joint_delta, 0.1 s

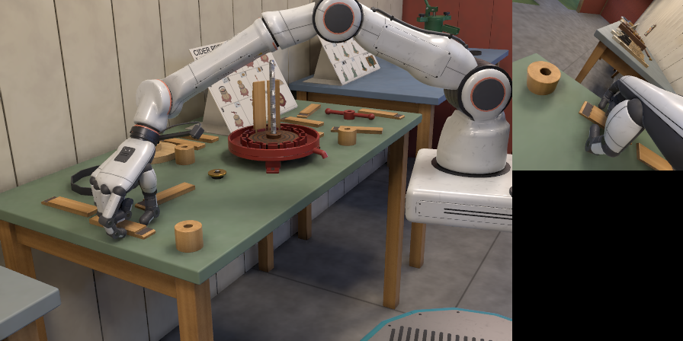R joints -21 56 63 30 54 -97, 723 390 757, 1 3 -100, 24 97 3, 26, tips 24 33 154, 24 100 156, 9 62 105, -14 57 94, -30 56 84. Torso joints 421. Base. Camera 92 1375 1302, 32 -88 -34, -95 -32 -3

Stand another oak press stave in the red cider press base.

R500501502502498497474t501513501i501489501m500500500r500500500l500500500 B500500500
